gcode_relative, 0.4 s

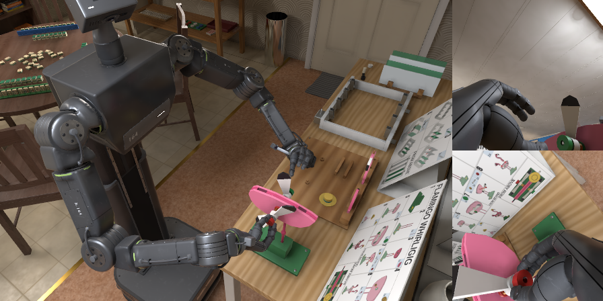R 536 -26 218, 3 100 0, 46 -1 -89, 17, tips 13 22 105, 19 51 105, 6 54 105, -8 36 47, -18 35 43. L 519 183 221, 22 -97 0, -44 -10 -89, 36, tips 13 -15 105, 20 -64 106, 5 -64 106, -8 -34 55, -18 -33 50. Base. Camera 733 -494 981, -41 59 -70, 84 53 -4

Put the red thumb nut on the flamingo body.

T1 G91 G1 X-0.8 Y-0.9 Z1.4 A-0.2 B-10.6 C0.0 S22.6
T1 M100 (thumb) -2.0 -15.2 3.3
T1 M100 (index) 1.5 10.7 3.2
T1 M100 (middle) 0.1 6.4 1.5
T2 G91 G1 X0.0 Y0.0 Z0.0 A0.0 B0.0 C0.0 S36.3
